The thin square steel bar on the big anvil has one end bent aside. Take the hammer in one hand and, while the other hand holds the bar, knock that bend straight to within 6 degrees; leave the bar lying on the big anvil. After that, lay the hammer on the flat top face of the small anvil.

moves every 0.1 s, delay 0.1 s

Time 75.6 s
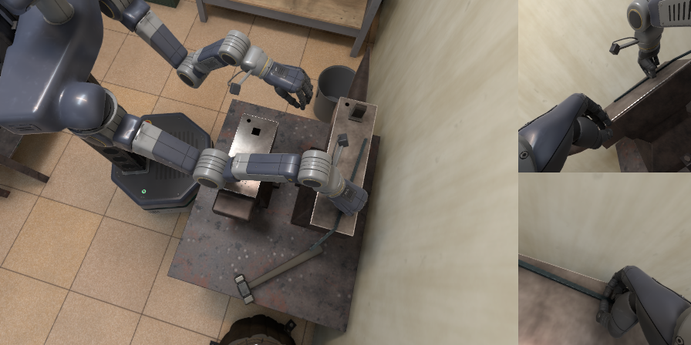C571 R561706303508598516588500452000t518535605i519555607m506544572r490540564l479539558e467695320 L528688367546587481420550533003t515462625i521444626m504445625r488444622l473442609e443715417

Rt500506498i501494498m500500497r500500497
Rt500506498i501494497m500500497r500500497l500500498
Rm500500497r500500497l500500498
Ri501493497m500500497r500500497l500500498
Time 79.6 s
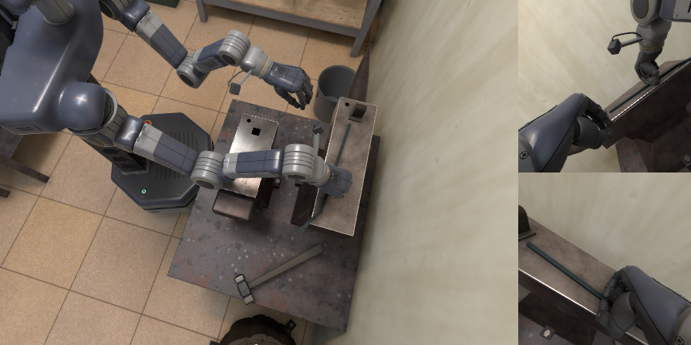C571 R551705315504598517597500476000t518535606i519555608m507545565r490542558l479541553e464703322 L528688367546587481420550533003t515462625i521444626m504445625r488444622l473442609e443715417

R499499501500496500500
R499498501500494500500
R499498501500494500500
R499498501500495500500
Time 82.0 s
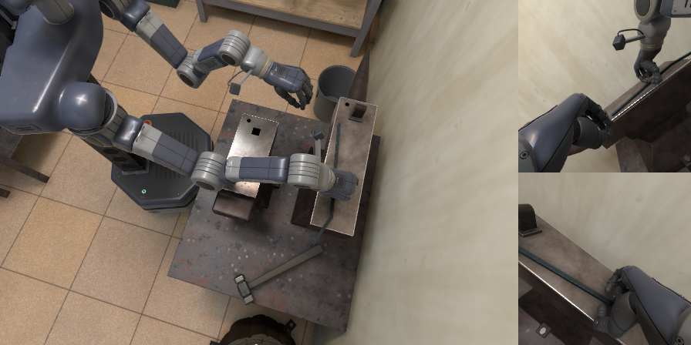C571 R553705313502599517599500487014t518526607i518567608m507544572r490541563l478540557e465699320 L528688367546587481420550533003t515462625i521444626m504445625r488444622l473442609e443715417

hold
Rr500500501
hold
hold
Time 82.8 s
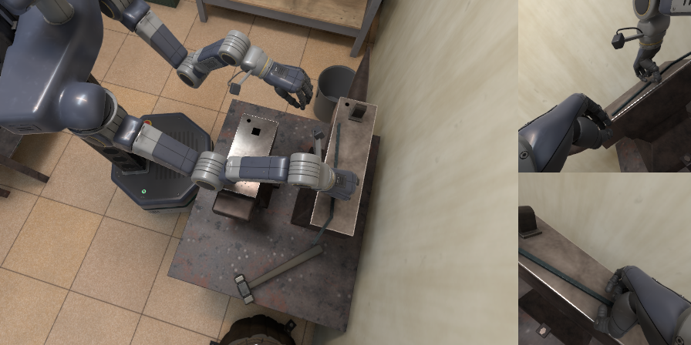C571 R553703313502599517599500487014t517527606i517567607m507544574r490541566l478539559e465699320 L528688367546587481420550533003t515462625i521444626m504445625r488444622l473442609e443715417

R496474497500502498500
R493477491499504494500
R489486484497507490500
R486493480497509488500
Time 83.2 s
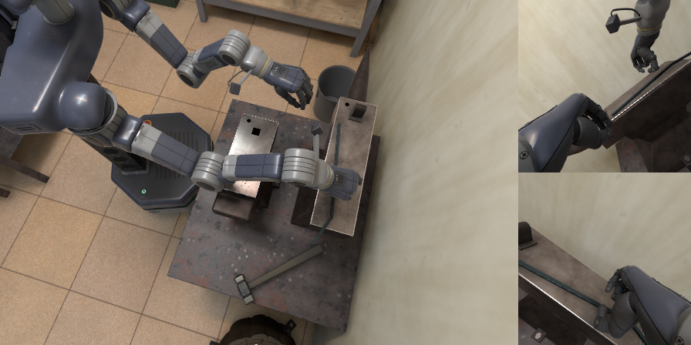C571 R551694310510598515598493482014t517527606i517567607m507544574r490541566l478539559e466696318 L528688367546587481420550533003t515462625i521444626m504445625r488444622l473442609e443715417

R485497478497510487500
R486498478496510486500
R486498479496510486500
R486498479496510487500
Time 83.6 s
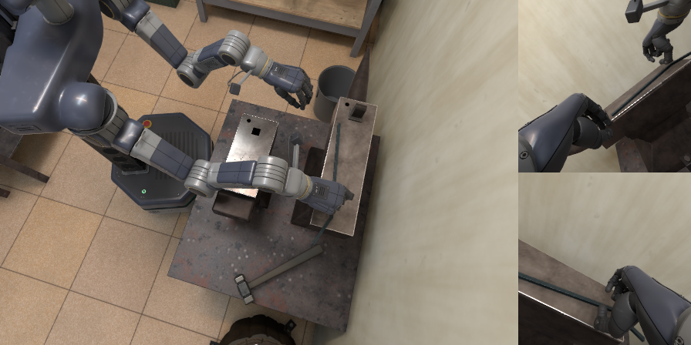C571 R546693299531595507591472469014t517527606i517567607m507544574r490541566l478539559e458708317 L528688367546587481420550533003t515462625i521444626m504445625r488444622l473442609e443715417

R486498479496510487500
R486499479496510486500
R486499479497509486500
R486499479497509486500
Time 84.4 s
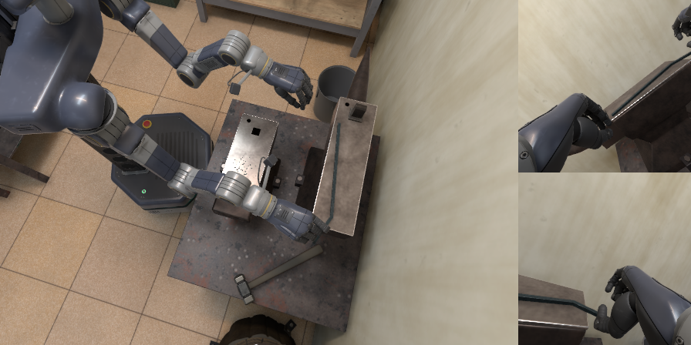C571 R536692279566573482559436451014t517527606i517567607m507544574r490541566l478539559e441728322 L528688367546587481420550533003t515462625i521444626m504445625r488444622l473442609e443715417

R495517489498505493500
R498517494499502497500
R500512499
R500506501
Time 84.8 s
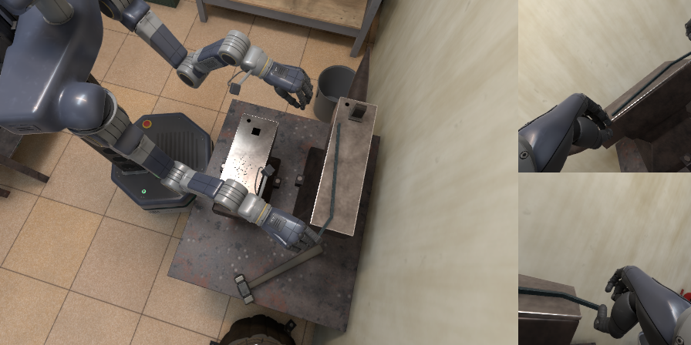C571 R534698274570567476550430449014t517527606i517567607m507544574r490541566l478539559e433734326 L528688367546587481420550533003t515462625i521444626m504445625r488444622l473442609e443715417

hold
hold
hold
R502503500t500502500i500499500
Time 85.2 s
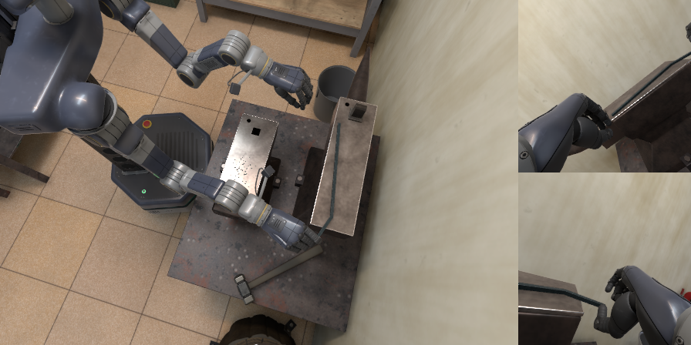C571 R534699274570567476550430449014t517527606i517567607m507544574r490541566l478539559e432734326 L528688367546587481420550533003t515462625i521444626m504445625r488444622l473442609e443715417

R506507499500499500500i500498499m500500498r500500498l501501498
R508510498500498500500t500501500i500499500m499500500r499500500l501500500
R509510497t500502500i500498500m500500499r500500499l500500499
R509509497t500499500i500500501m500500501r500500501l500500501
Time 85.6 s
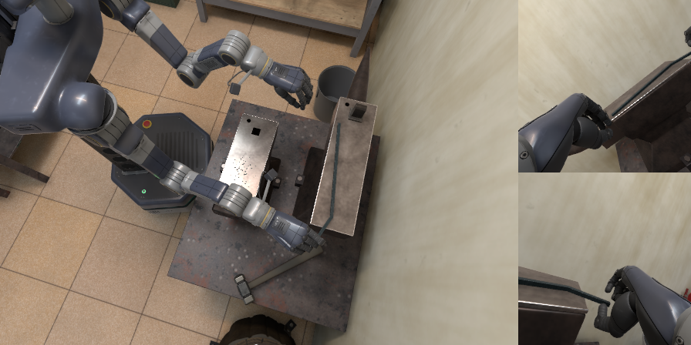C571 R537703273571567478551430450012t517528606i517566607m506544573r490541565l479539558e432734326 L528688367546587481420550533003t515462625i521444626m504445625r488444622l473442609e443715417

R507507499t500501499i500498499m500500499r500500499l500500499
R503503500t501500500i500499500m500500501r500500501l500500501
Rt500502500i500498500m500500499r500500499l500500499
R499499501500499500500i500498500m500500498r500500498l500501498
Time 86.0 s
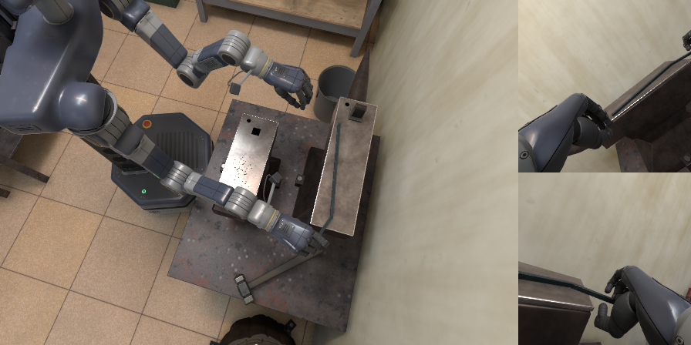C571 R540705272571567478551430450010t517529606i518565607m506544573r490540565l478539559e433734326 L528688367546587481420550533003t515462625i521444626m504445625r488444622l473442609e443715417

Rt500502499m500500497r500500497l501501498
R499499500i500498499m500500497r500500497l501501498
Rr500501498
Rt500503501i500496501m500500505r500500504l500499503
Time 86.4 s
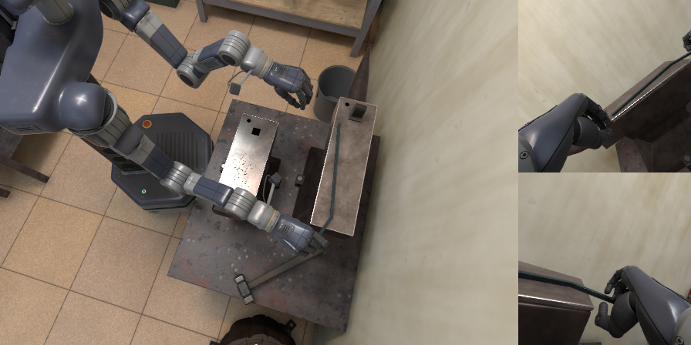C571 R540706272571567478551430450007t517531605i518563607m506544569r490541562l479540556e433734326 L528688367546587481420550533003t515462625i521444626m504445625r488444622l473442609e443715417

Rt500503501l500499504
Rt500503501i500496501
Rt500503500i501495500
Ri500497500
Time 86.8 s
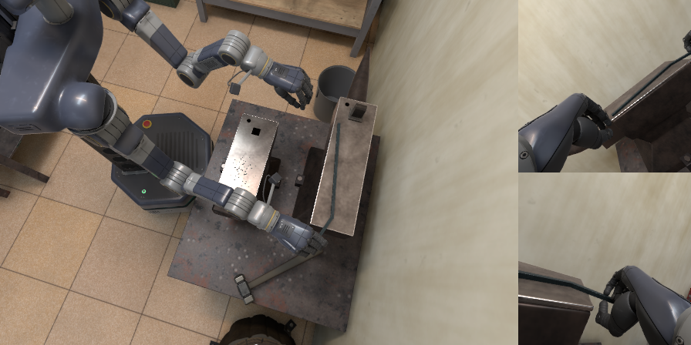C571 R540705272571567478551430450002t517534606i518559608m506543574r490541566l479539559e433734326 L528688367546587481420550533003t515462625i521444626m504445625r488444622l473442609e443715417

Rt500498500i500499499
Rt500500499i500497498m500500498r500500498l500500499
Rm500500497r500500497l500500497
Rm500500497
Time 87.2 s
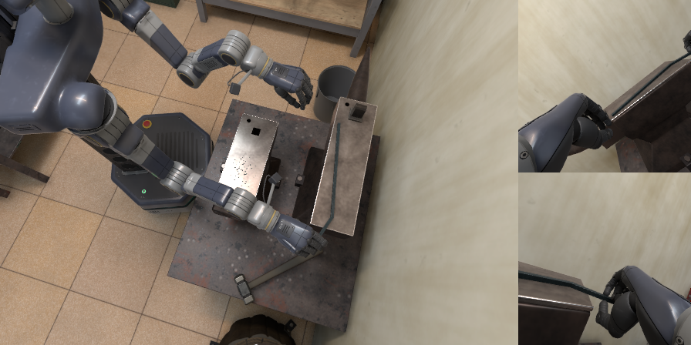C571 R540705272571567478551430450002t517534606i518558608m506544573r490541565l479539559e433734326 L528688367546587481420550533003t515462625i521444626m504445625r488444622l473442609e443715417

Rm500500497r500500497l501500498
Rt500502500m500500497l500501498
hold
hold
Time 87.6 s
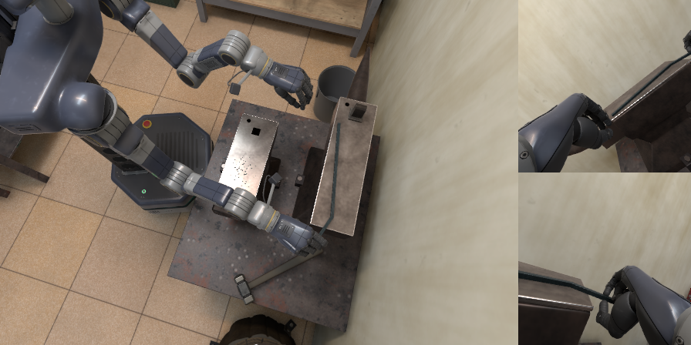C571 R540706272571567478551430450001t517534606i518557608m507544569r490541562l479540556e433734325 L528688367546587481420550533003t515462625i521444626m504445625r488444622l473442609e443715417

Rr499501499
hold
hold
hold
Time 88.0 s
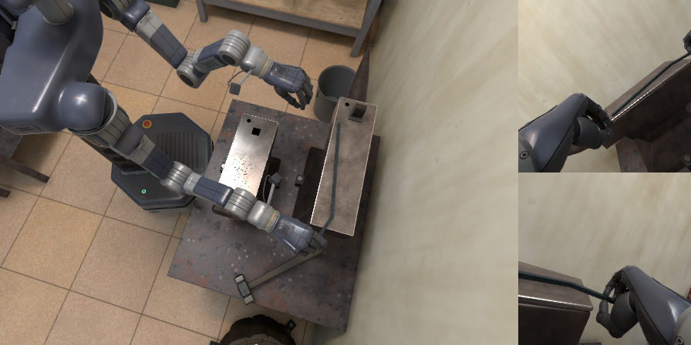C571 R540706272571567478551430450001t517535606i518557608m507544569r490541561l478540555e433734325 L528688367546587481420550533003t515462625i521444626m504445625r488444622l473442609e443715417

hold
hold
hold
hold
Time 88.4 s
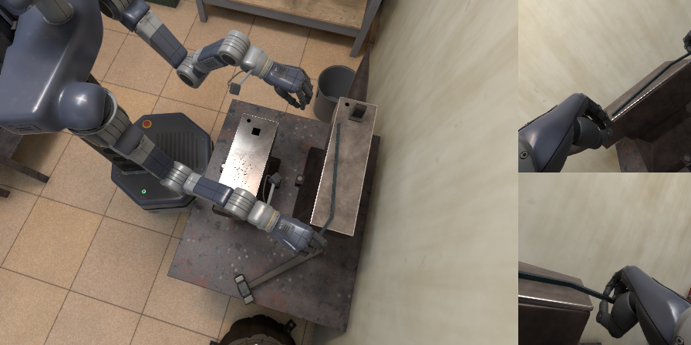C571 R540706272571567478551430450001t517535606i518557608m507544569r490541561l478540555e433734325 L528688367546587481420550533003t515462625i521444626m504445625r488444622l473442609e443715417

hold
hold
R499498501501500501500
R499497501501500504500
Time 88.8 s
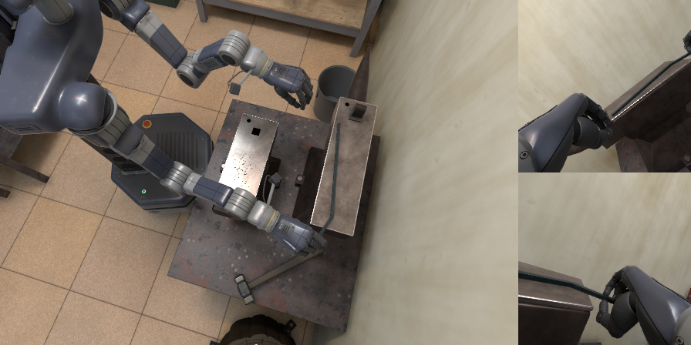C571 R540706272571567478551430450001t517535606i518557608m507544569r490541561l478540555e433734325 L528688367546587481420550533003t515462625i521444626m504445625r488444622l473442609e443715417

R500496501502499506500
R500495501502499508500
R500495501502499509500
R499495501503499509500
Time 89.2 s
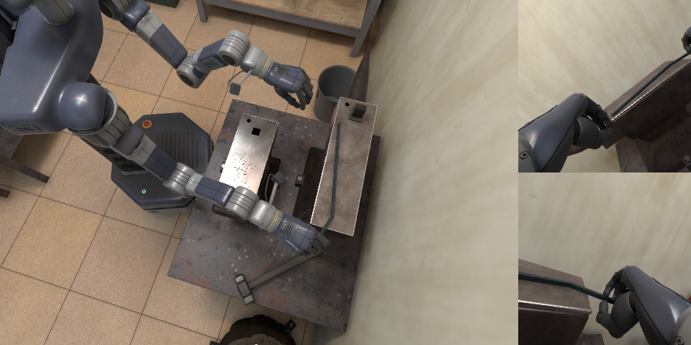C571 R540705273564575481559437449001t517534607i518557608m507544569r490541561l478540555e436731323 L528688367546587481420550533003t515462625i521444626m504445625r488444622l473442609e443715417

R499495501503499509500
R500494501503499509500
R500494501503499508500
R500495501502499508500
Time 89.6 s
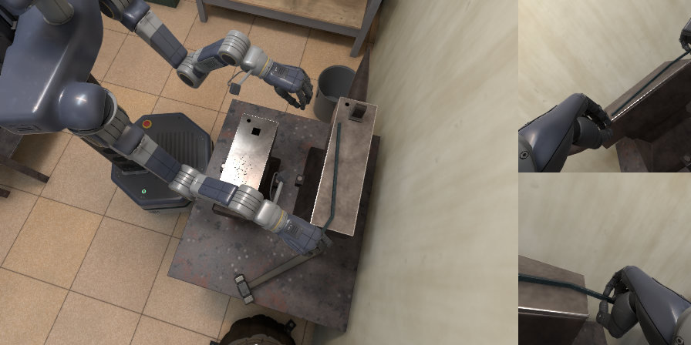C571 R540703273553584486567449447001t517534607i518557608m507544569r490541561l478540555e442726320 L528688367546587481420550533003t515462625i521444626m504445625r488444622l473442609e443715417

R500495501502500509500
R500495500503500509500
R500495501503500509500
R499495501503500509500e511484490
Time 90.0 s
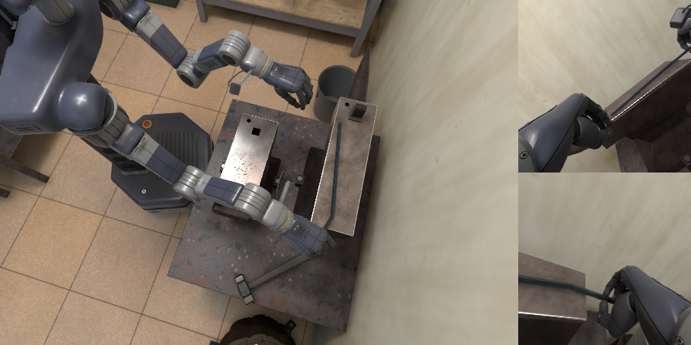C571 R540702273541591490574461445001t517534607i518557608m507544569r490541561l478540555e448721317 L528688367546587481420550533003t515462625i521444626m504445625r488444622l473442609e443715417

R499495501503500509500
R500496500502500509500
R500496501502499509500
R500495501503499509500
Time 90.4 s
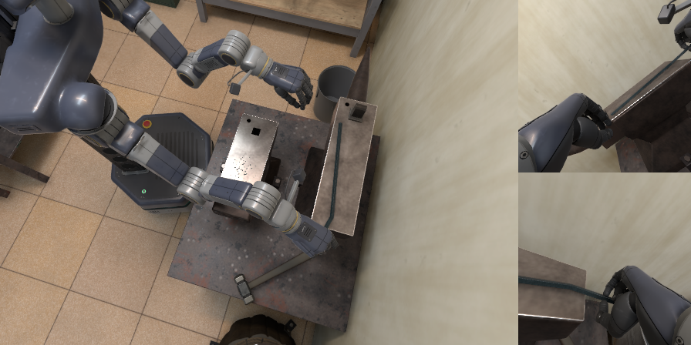C571 R540701273528596494579474444001t517534607i518557608m507544569r490541561l478540555e453714313 L528688367546587481420550533003t515462625i521444626m504445625r488444622l473442609e443715417

R500495501503500509500
R500496501502501509500
R500496501502501509500
R500496501502500509500
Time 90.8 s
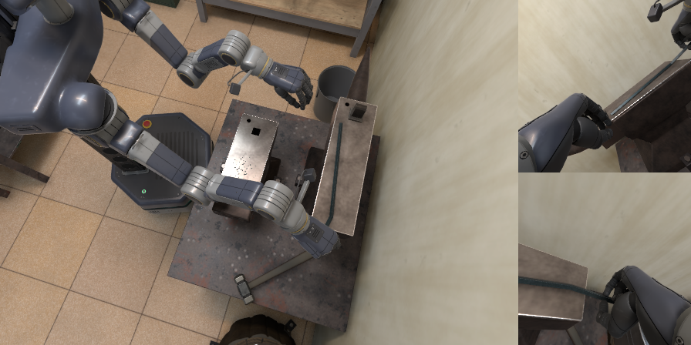C571 R540700273514599498581488443001t517534607i518557608m507544569r490541561l478540555e457706311 L528688367546587481420550533003t515462625i521444626m504445625r488444622l473442609e443715417

R500496501502500508500
R499496501502500508500
R499496501501500509500
R500496501501500509500
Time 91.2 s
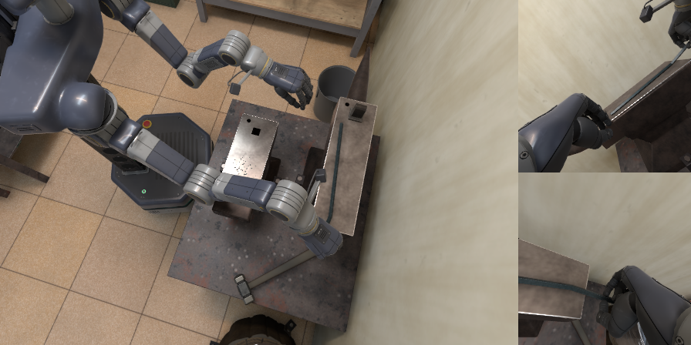C571 R539699273500600502582501443001t517534607i518557608m507544569r490541561l478540555e461697310 L528688367546587481420550533003t515462625i521444626m504445625r488444622l473442609e443715417

R500497501502501509500
R500497501501501509500
R499497501501500509500
R500497501501500509500
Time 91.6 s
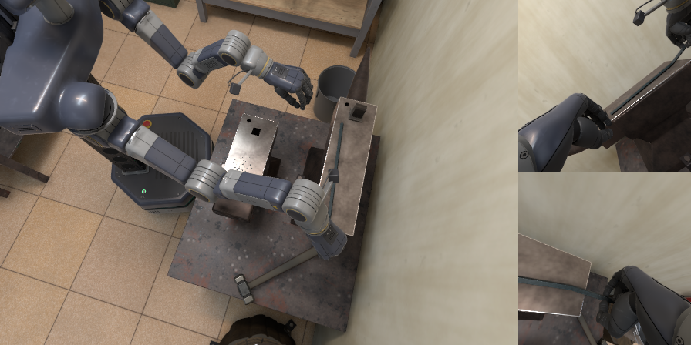C571 R539698273486599504580514442001t517534607i518557608m507544569r490541561l478540555e465688309 L528688367546587481420550533003t515462625i521444626m504445625r488444622l473442609e443715417

R500497501501500509500
R500497502501500509500
R500497501501500507500
R499498501500500504500
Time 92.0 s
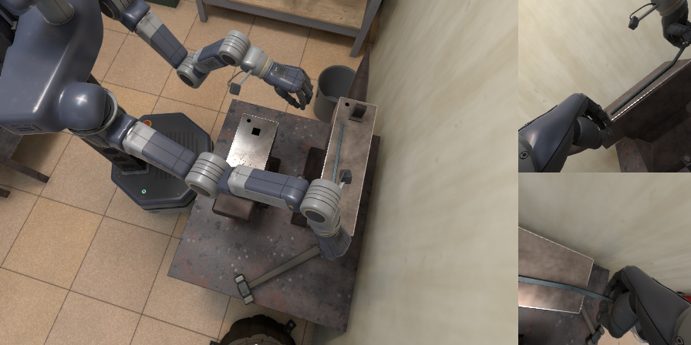C571 R539698274472596506578527443001t517534607i518557608m507544569r490541561l478540555e467676309 L528688367546587481420550533003t515462625i521444626m504445625r488444622l473442609e443715417

R498498501500500502500t501502498
hold
hold
hold
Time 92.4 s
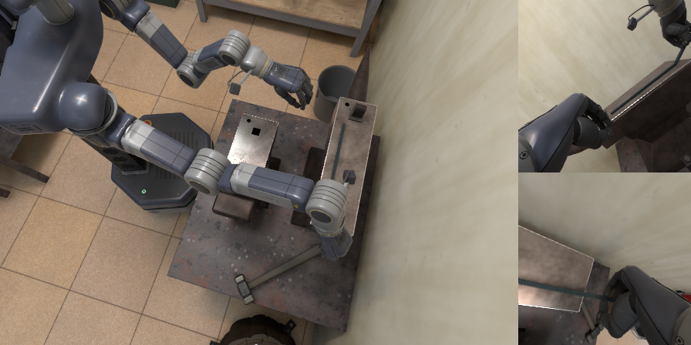C571 R539697274469595506577529443000t518535605i518557608m507544568r490541561l478540555e468671310 L528688367546587481420550533003t515462625i521444626m504445625r488444622l473442609e443715417

hold
hold
R498499502
hold
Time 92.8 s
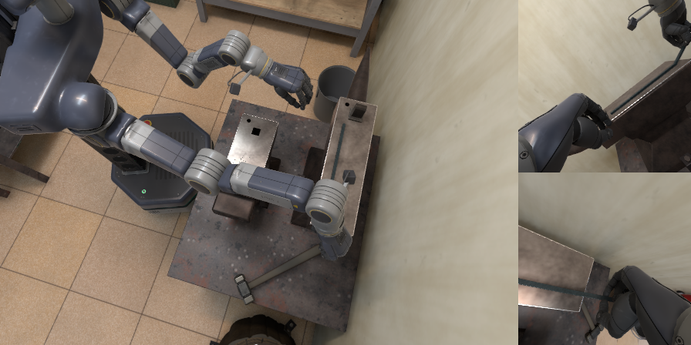C571 R539697274469595506577529443000t518535605i518557608m507544568r490541561l478540555e468671310 L528688367546587481420550533003t515462625i521444626m504445625r488444622l473442609e443715417

hold
hold
L503500497500500499500
L508501491
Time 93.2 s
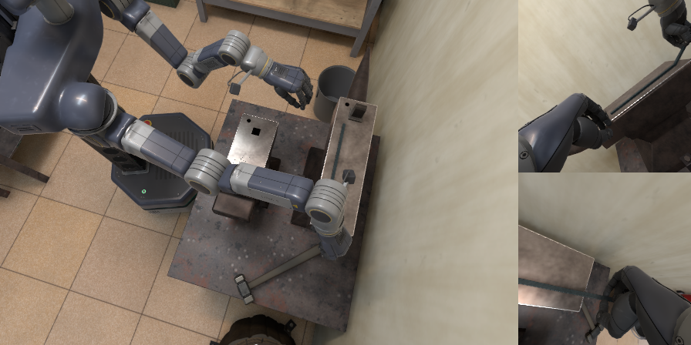C571 R539697274469595506577529443000t518535605i518557608m507544568r490541561l478540555e468672310 L529688366546587481420550533003t515462625i521444626m504445625r488444622l473442609e443715417

L514502483
L521503476499501499500
L527504470
L531504466499501499500
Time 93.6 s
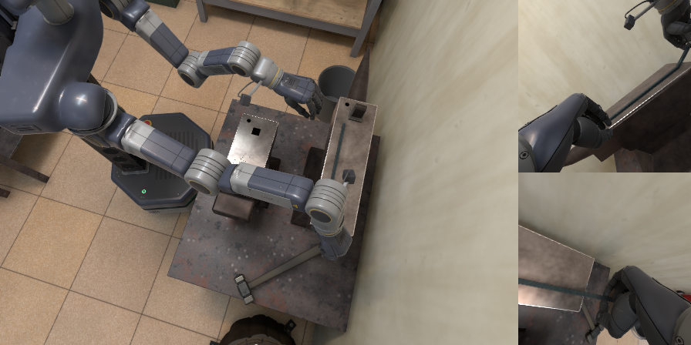C571 R539697274469595506577529443000t518535605i518557608m507544568r490541561l478540555e468672310 L537690357547586480420551533003t515462625i521444626m504445625r488444622l473442609e445711414

L532504464499502498500
R498499501 L531505464
L526505469499501498500
L520505476
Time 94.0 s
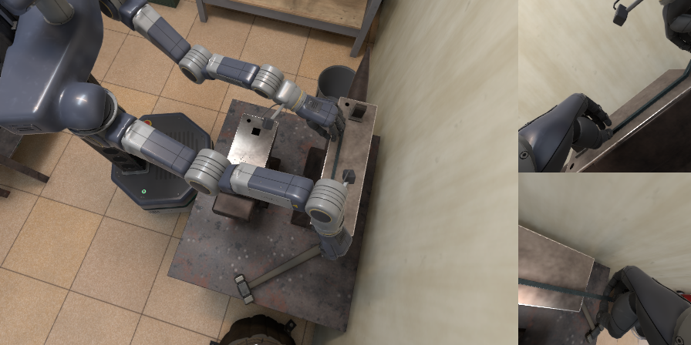C571 R539698274469595506577529443000t518535605i518557608m507544568r490541561l478540555e468672310 L551692341547586479422552535003t515462625i521444626m504444625r488444622l473442609e450696408

L512509486
L505513494
L501516499
L499515501t500495500i500505500m500504500r500505500l500504500
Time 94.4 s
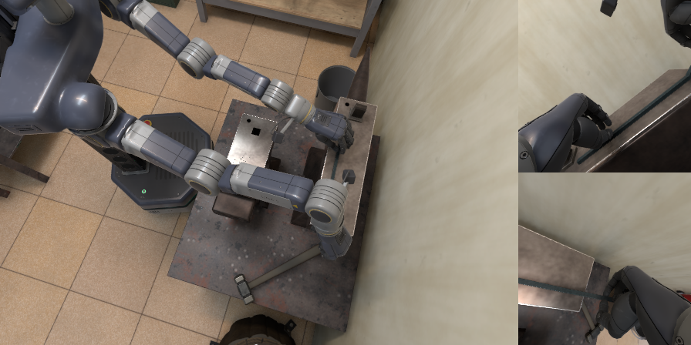C571 R539698274469595506577529443000t518535605i519557608m507544568r490541561l478540555e468672310 L556697336548585478422553534003t515462625i521444626m504444625r488444622l473442609e452685405

L499513501t500495500i500506500l500505500
L499514501t500502500i500504499m500502500r500505500l500505500
Rt500501500i500497499 L499512502t501495498i499507497m500502499r500501500l500502500
Lr500504500l500505500
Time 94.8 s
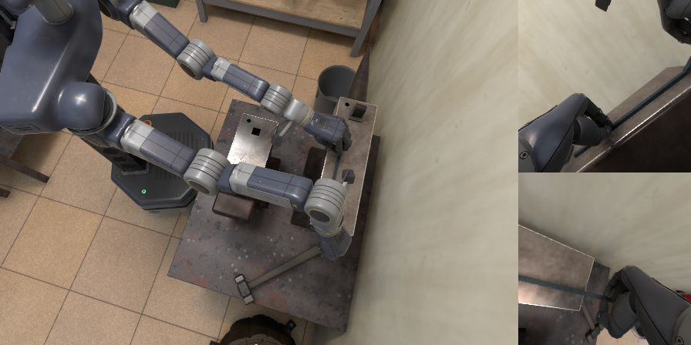C571 R539697274469595506577529443000t518535605i519557608m507544568r490541561l478540555e468672310 L556700335549584478423554534000t514459624i521448626m504446625r487449622l472447609e452687405

hold
Rt500502500
Rt500501500 Lr500502499
Ri500499500 L499511502501500502500r500503499
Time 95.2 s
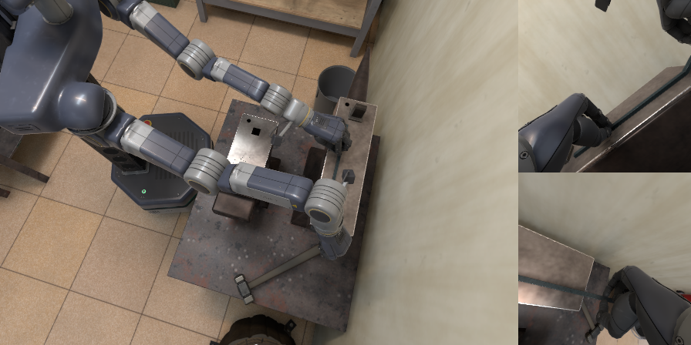C571 R539697274469595506577529443000t518535606i519556608m507544568r490541561l478540555e468672310 L556700335550584478423554534000t514458624i520450625m504447625r487451622l472451609e452687405

Rt500499500i500501500
Rt500497500i500502500
Rt500496500i500504500
Rt500495501i499505500
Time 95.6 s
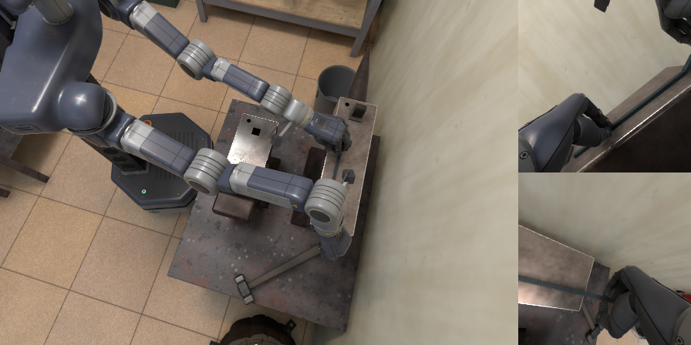C571 R539697274469595506577529443003t518533606i519557608m507544568r490541561l478540555e468672310 L556700335550584478424554535000t514458624i520450625m504447625r487452622l472451609e452687405

Rt499491501i498512500m500500503r500500502l500500502 Lr501502499
Rt499493500m500500504l501499503
Rm500500504r500500502
Rt500499500m500500503r500500502l501499502
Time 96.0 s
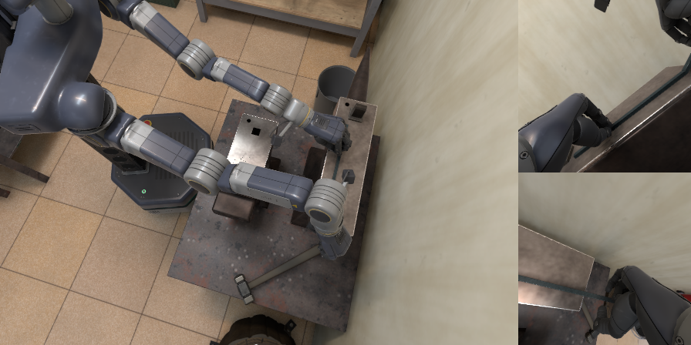C571 R539697274469595506577529443017t517524606i517569608m507543572r490541563l478540557e468672310 L556700335550584478424554535000t514458624i520450625m504447625r487452622l472451609e452687405

Rr500500502
Rl500500501
Rr500499501l500500501
Rm499500501r500499501
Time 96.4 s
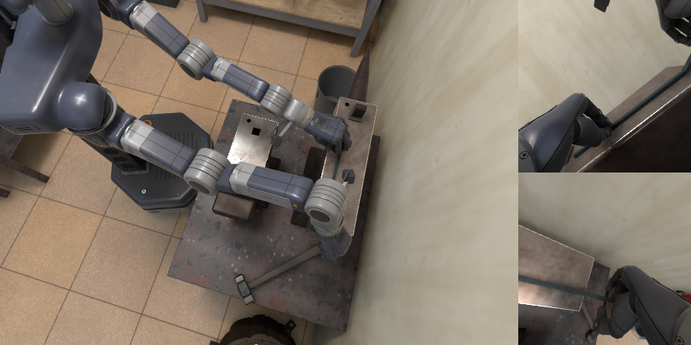C571 R539697274469595506577529443018t517524606i517570608m507543574r490541565l479539559e468672310 L556700335550584478424554535000t514458624i520450625m504447625r487452622l472451609e452687405

Rt500498500i500502500
R498497498499499499500r500500501
R497494495499498497500t499496500i499504500m500501501
R496489491499498495500t499496500i499504500
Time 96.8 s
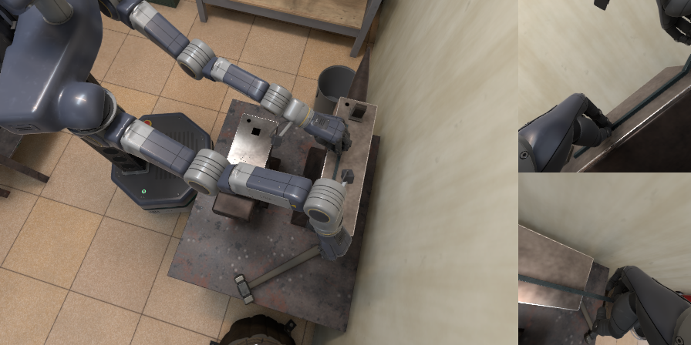C571 R538696273470595505578528444021t517522606i517572608m506543574r490540566l479539560e468672310 L556700335550584478424554535000t514458624i520450625m504447625r487452622l472451609e452687405

R495485488498497494500
R492487486498494495500t499495502i499505501
R488492485499492496500
R483498483500490497500t499494504i499506505
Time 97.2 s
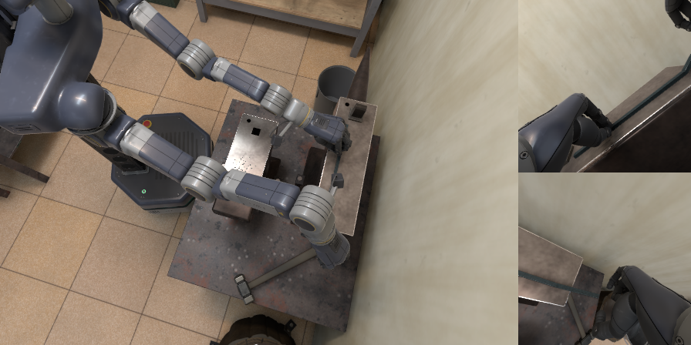C571 R536691267477597501584520449029t516516608i516578609m506544575r490540566l479539560e466676306 L556700335550584478424554535000t514458624i520450625m504447625r487452622l472451609e452687405

R479502482500488498500t499497503i499503504
R479503483500488498500t500495506i500504506
R482502485500489499500t500497505i500503505
R488501490500492499500t500497504i500503504
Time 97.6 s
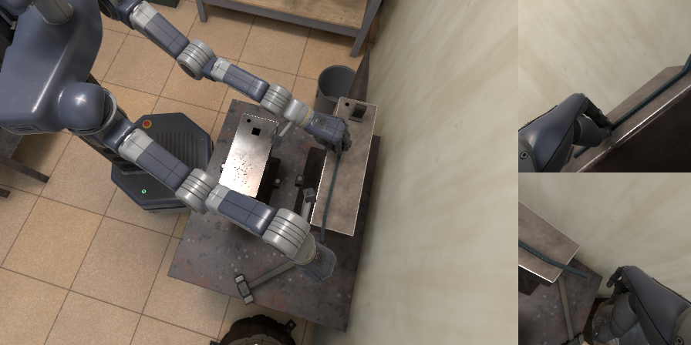C571 R528692259481598497592517464038t515511613i515584615m506544575r490540566l479539560e461682301 L556700335550584478424554535000t514458624i520450625m504447625r487452622l472451609e452687405

R493501494500496499500t500499502i500501502
R496500498500498500500t500499502
hold
hold
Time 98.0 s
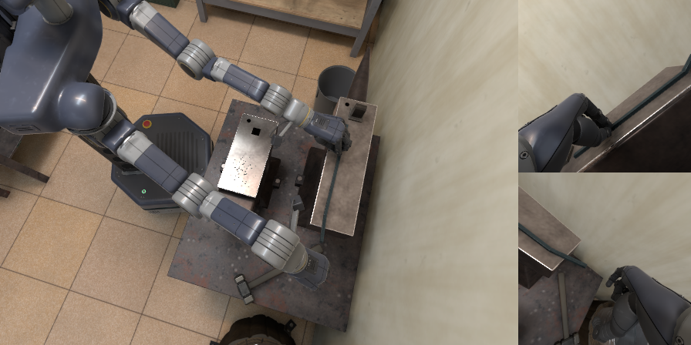C571 R525692257482598496594516470041t515509617i515585618m506544575r490540566l479539560e459684298 L556700335550584478424554535000t514458624i520450625m504447625r487452622l472451609e452687405

hold
hold
R500500500
R501500500
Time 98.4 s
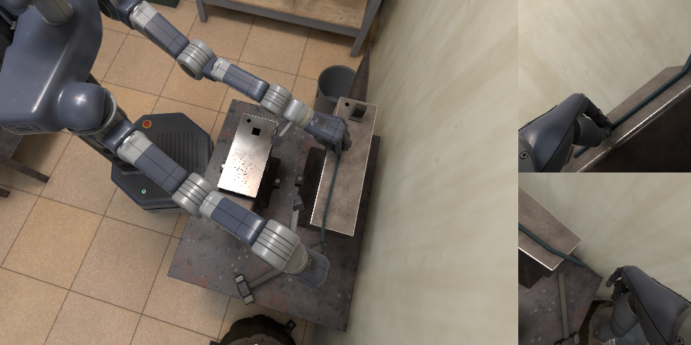C571 R525692257482598496594516470041t515508617i515585618m506544575r490540566l479539560e459684298 L556700335550584478424554535000t514458624i520450625m504447625r487452622l472451609e452687405

hold
hold
hold
Rt500499500i500501501m500499500
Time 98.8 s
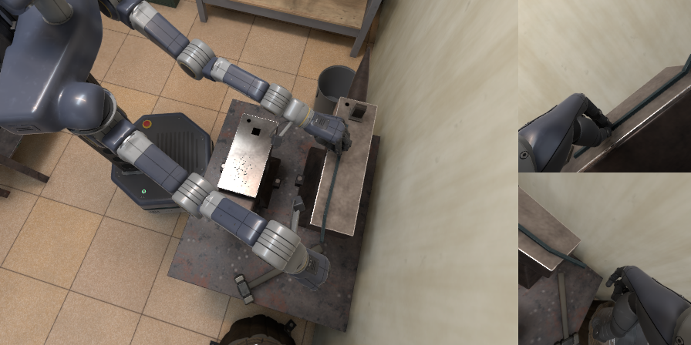C571 R525692256482598496594516470041t515508617i515585618m506544575r490540566l479539560e459684298 L556700335550584478424554535000t514458624i520450625m504447625r487452622l472451609e452687405

Rt500495504i501506505m500500511r500499505l501500501
Rt500488506i503513506m499510531r499501525l502497513
Rt496484505i505513505m498539546r498527550l499509537
Rt499486502i505510502m499559536r498559547l493541546
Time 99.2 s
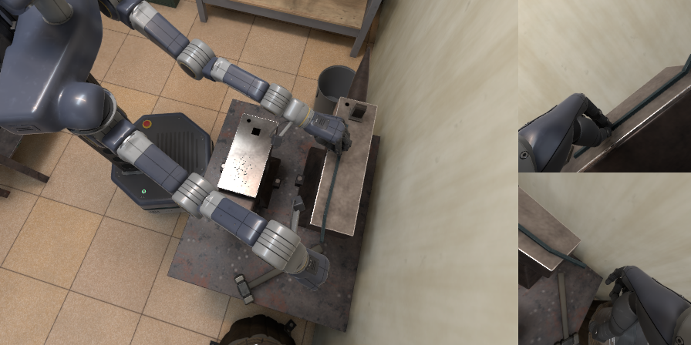C571 R525692256482598496594516470059t515499623i517597624m505548599r489539585l480536569e459684298 L556700335550584478424554535000t514458624i520450625m504447625r487452622l472451609e452687405

Rt503492500m499550516r499557526l491561528
Rt502497499i501503499m500523500r499538504l495549505
Rm500508499r500516498l500523494
Rl500511495 Lt502493498i500503499
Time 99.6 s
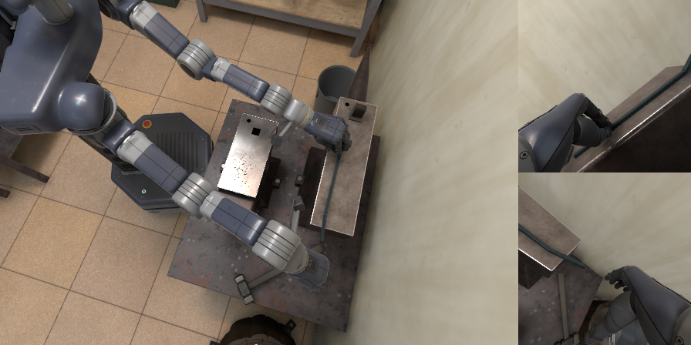C571 R525693256482598496594516470096t516488623i521604625m504603625r488602623l472597606e459684298 L556700335550584478424554535000t514458624i520450625m504447625r487452622l472451609e452687405

Rr500503499
Rl499506497
hold
hold
